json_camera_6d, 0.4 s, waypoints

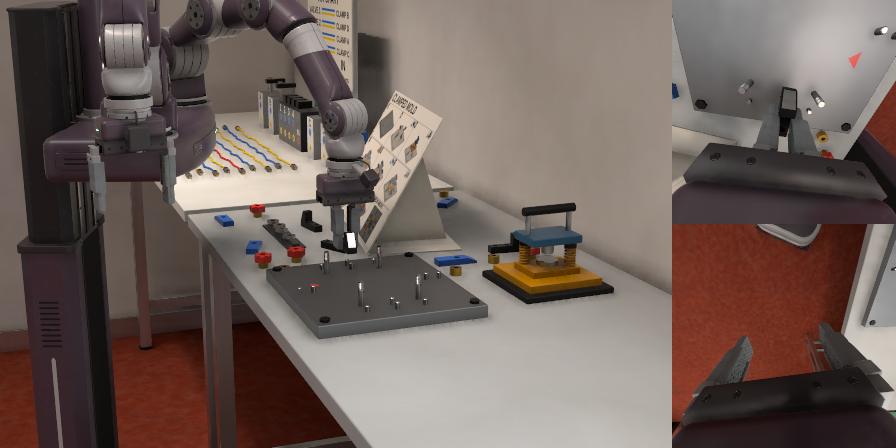R -300 -38 1583, 1 97 25, 89 -13 44, 94. L 17 30 1921, 1 97 26, -95 9 -30, 18. Base. Camera 592, -1 -97 -26
{"right": {"position": [-0.300, -0.038, 1.583], "rotation": [-0.455, -0.216, 0.864, 0.890, -0.127, 0.438], "gripper": 0.094}, "left": {"position": [0.017, 0.030, 1.921], "rotation": [0.310, 0.241, -0.920, -0.951, 0.088, -0.298], "gripper": 0.018}, "base": [0.000, 0.000, 0.000]}

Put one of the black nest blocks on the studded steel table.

{"right": {"position": [-0.300, -0.038, 1.584], "rotation": [-0.455, -0.216, 0.864, 0.890, -0.127, 0.437], "gripper": 0.094}, "left": {"position": [0.019, 0.042, 1.919], "rotation": [0.312, 0.231, -0.922, -0.950, 0.090, -0.299], "gripper": 0.000}, "base": [0.000, 0.000, 0.000]}
